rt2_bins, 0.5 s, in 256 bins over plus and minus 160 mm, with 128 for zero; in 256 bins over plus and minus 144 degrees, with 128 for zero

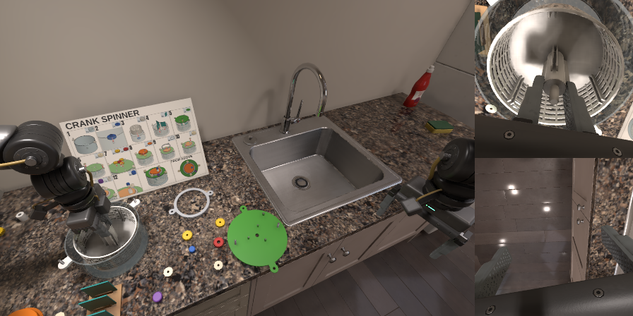R 429 -329 214, 0 0 -100, 76 65 0, 110. L 395 408 114, 2 -4 -100, 94 33 0, 25. Base. Camera 130 13 675, 72 9 -69, 13 -99 0

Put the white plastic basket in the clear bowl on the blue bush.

0 128 128 128 128 128 128 0 126 133 124 127 128 128 255 128 128 128
